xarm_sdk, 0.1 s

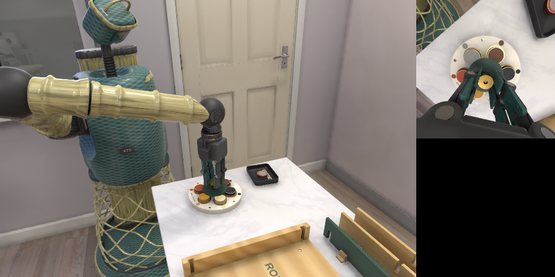R 525 252 71, 0 0 -100, 80 59 0, 27. Camera 1235 9 574, -86 28 -43, 33 94 -6
arm.set_servo_cartesian([525.5, 252.0, 70.7, 179.9, -0.1, 126.5])
arm.set_gripper_position(203)

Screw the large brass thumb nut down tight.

arm.set_servo_cartesian([525.6, 252.0, 71.6, 179.7, 0.4, 99.5])
arm.set_gripper_position(140)
